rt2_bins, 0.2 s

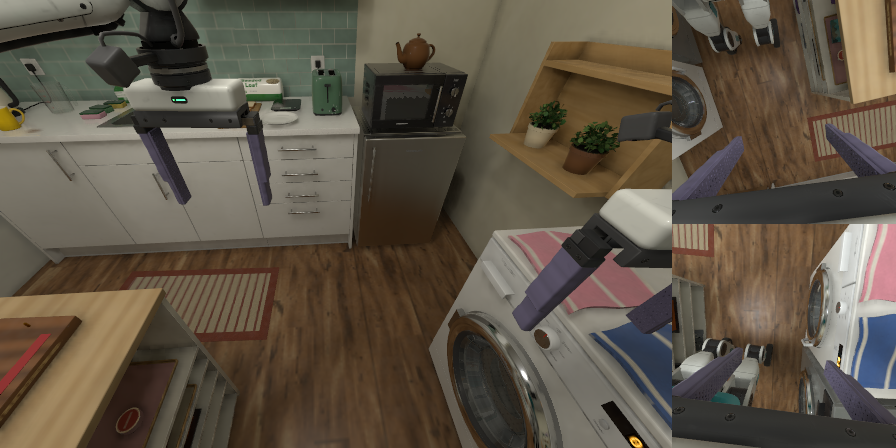R 310 -289 1077, 0 0 -100, 0 -100 0, 128. L 491 194 1121, 0 0 -100, 0 100 0, 128. Base. Head 1 41. Camera 154 2 1352, 76 2 -65, 2 -100 0

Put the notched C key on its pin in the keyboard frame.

0 128 128 128 128 128 128 0 128 128 128 128 128 128 0 147 129 151 128 128
